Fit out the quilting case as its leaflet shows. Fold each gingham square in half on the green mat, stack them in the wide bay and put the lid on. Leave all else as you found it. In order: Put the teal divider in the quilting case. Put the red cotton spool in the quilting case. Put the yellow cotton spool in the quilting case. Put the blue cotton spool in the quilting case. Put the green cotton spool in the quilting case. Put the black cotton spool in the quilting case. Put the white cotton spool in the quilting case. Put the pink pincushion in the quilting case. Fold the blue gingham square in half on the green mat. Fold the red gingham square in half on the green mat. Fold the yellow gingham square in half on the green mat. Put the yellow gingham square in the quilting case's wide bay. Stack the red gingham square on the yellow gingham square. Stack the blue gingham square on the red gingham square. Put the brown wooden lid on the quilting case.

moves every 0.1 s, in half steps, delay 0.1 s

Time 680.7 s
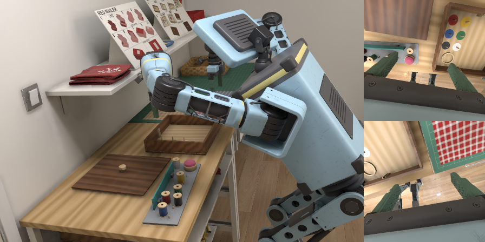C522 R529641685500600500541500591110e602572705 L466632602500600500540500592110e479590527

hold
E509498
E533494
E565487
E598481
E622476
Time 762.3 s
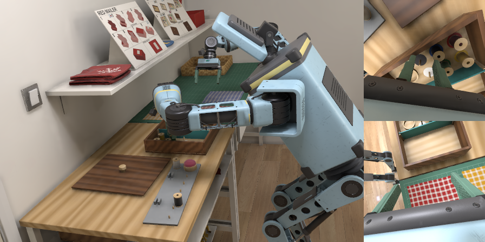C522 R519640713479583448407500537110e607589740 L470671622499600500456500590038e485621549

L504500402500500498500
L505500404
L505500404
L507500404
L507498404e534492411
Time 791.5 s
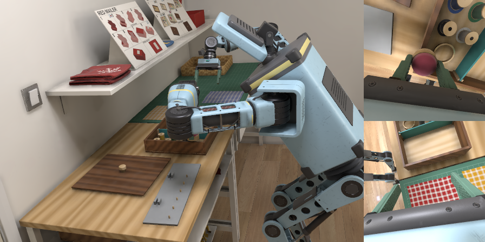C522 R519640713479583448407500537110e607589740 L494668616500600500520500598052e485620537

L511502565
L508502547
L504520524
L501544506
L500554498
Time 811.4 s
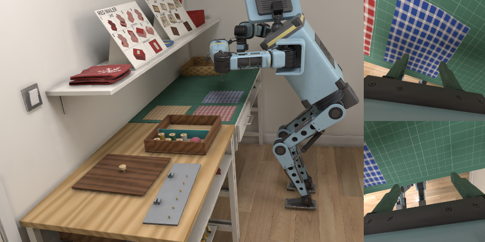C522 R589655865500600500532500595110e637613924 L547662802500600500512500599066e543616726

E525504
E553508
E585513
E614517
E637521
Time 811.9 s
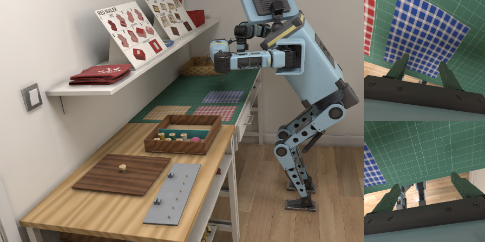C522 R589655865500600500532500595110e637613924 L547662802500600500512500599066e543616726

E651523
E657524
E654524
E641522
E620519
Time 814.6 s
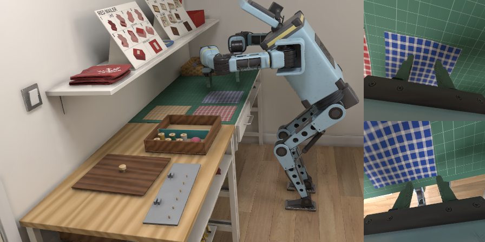C522 R573670810500600500533500595049e593619885 L526672808500600500532500595046e543621733

R479520426e473508428 L500522500
R485518449 L502526500
R492518475 L500526500
R497524492 L500526500
R500532500 L500528500
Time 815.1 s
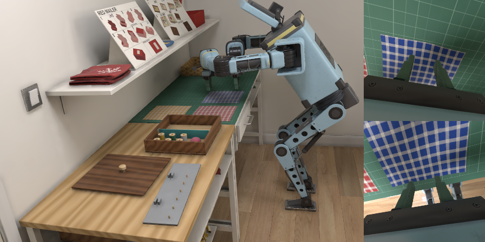C522 R568676793501600500533499595044e586621868 L526678808500600500532500595043e543624733

R500538502 L500528500
R500534502 L500522500
R500524500 L500514502
R500512500 L500508502
R500504500
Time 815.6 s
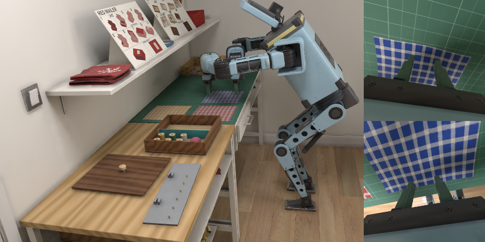C522 R568684793500600500533500595044e587626868 L526685808500600500532500595043e543627733

hold
hold
R500508502 L500508498
R500516504 L500518498
R502522504 L500522498
R502520504 L498518498
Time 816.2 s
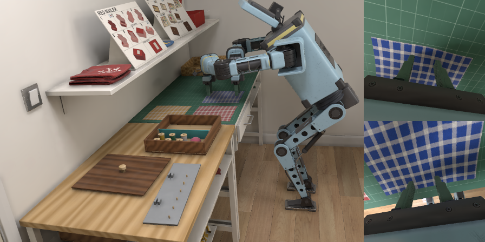C522 R568687794500600500533500595044e587628868 L526687808500600500532500595043e543629733

R500514504 L500514500
R500508502 L500508500
R500506500 L500506500
R500506498 L500506500
R500506498 L500508500
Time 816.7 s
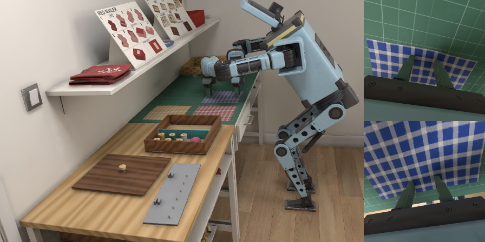C522 R569690795500600500533500595044e587630869 L526690808500600500532500595043e543630733

R500508500 L500510500
hold
hold
R500506498 L500506500
R500504498498500500494 L500504500500500500495
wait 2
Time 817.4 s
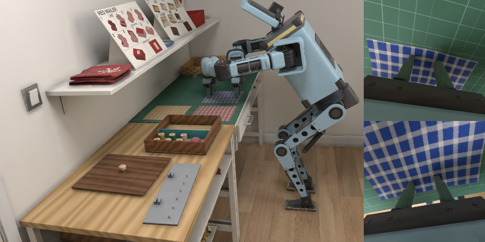C522 R569690795500600501532499595041e587630869 L526690808500600499532501595039e543630733

hold
R500504498498500500495 L500504500502500500495
hold
hold
R500504498500500500495 L500504500500500498495
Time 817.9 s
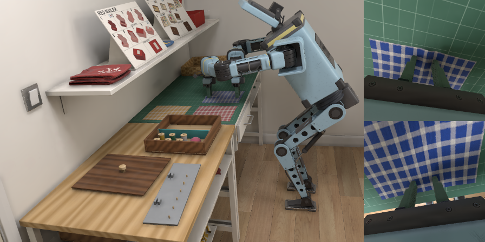C522 R569690795500600500532500595034e587630869 L525690808499600500532500595034e543630733

hold
hold
R500504498498500500495 L500504502500500500495
hold
hold
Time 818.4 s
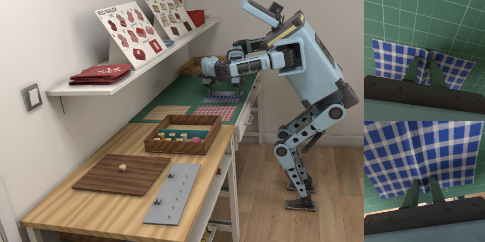C522 R569690794500600501532499595025e587630869 L525690807500600499532501595024e544630733

R500504498498500500494 L502504502502502500495
hold
hold
R500504500500500500495 L500504502500500500495
Re500496502
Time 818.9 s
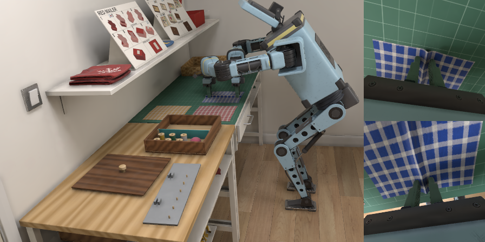C522 R569690795500600500532500595019e587630869 L525690808500600500533500594019e543630733

hold
hold
hold
R500504500500500500495 L500504500502500500495
hold
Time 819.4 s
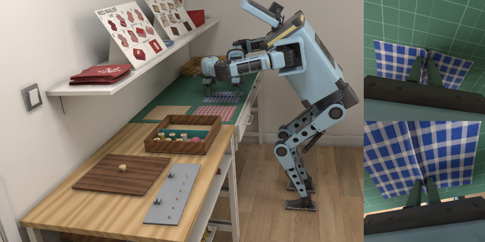C522 R569690794500600500532500595015e587629869 L525690808500600500533501595015e544630733

hold
hold
R500504500500500500497 L500504500500500498497
hold
R500504500500500498504
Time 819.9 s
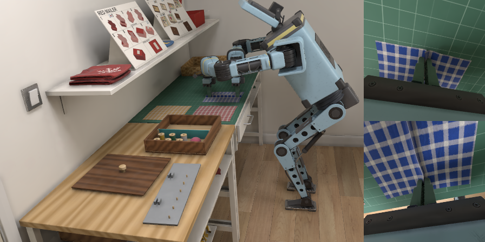C522 R569690794500600500532500595004e587629869 L525690807500600500533500594004e543630733

hold
R500504500500500500497 L500504502500500500497
hold
hold
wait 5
R500496500 L502496502
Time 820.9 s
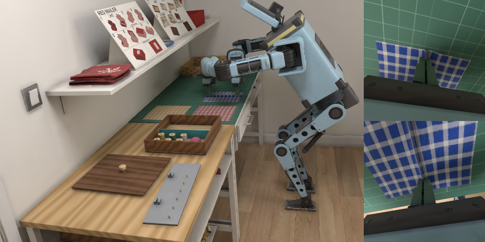C522 R569690794500600500532500595002e587629869 L525690808500600500533500594002e544630733

R500488500 L502486502
R500476500 L500476500
R500470500 L500470500
R500468500 L500468500
R500468500 L500468500
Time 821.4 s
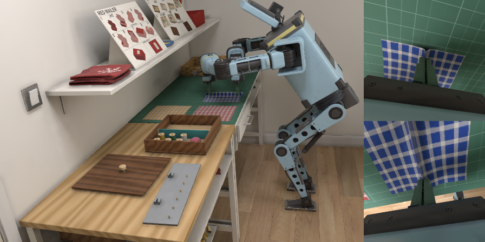C522 R569685794500600500532500595002e587627869 L526685808500600500533500594002e543628733

R500470500 L500470500
R500470500 L500470500
R500468500 L500468500
R500468500e500476502 L500468500
R500470500 L500470498
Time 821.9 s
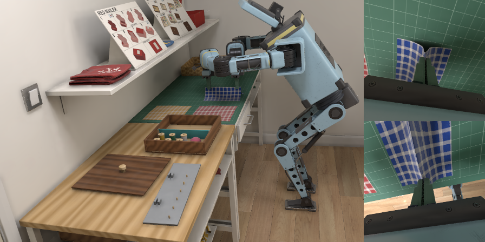C522 R569676794500600500533500595002e587623869 L526676808500600500533500595002e543624733

R500470500 L500470500
R500470500 L500470500
R500470500 L500470500
R500476500 L500476500
R500482500 L500482500
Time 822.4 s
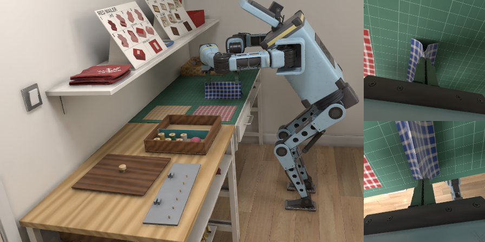C522 R569668794500600500533500595002e587617869 L526668808500600500533500595002e543619733

hold
L500498500
hold
hold
R505496512 L503498512
R508494523 L508494523
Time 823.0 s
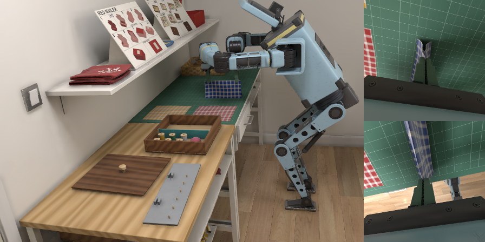C522 R569667794500600500533500595002e587616869 L526666808500600500533500595002e543618733

R511496533 L511494533
R512498537 L514498537
R512502537 L514502537
R514506537 L512506537
R513510535e516498537 L511510535
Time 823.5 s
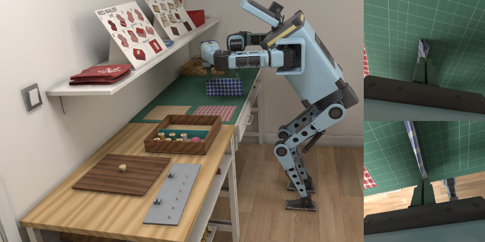C522 R571666803500600500533500595002e590617878 L529665816500600500533500594002e544618741

R511516533e515500535 L511514533
R509520531e515510533 L511520531
R509524531 L511524529
R511526529 L511528529
R508528525 L509530527
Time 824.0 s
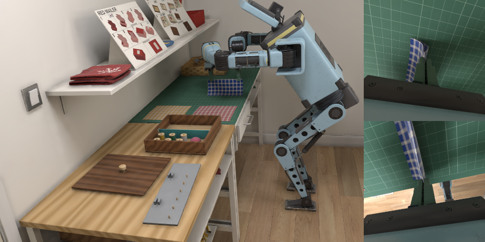C522 R574670812500600500532500595002e594619887 L532670825500600500533500595002e546620749

R508530523 L508530523
R508532521 L508530521
R508532521 L506532520
R506532520 L506532520
R506530518 L506532518
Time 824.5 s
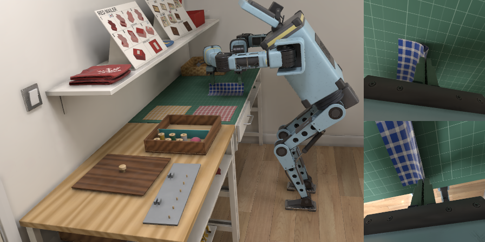C522 R577679818500600500532500595002e597624893 L534678832500600500533500594002e548624756

R505530516 L505530516
R505526514 L505526514
R503522512 L505522514
R503520512 L505520512
R503518510 L503516510
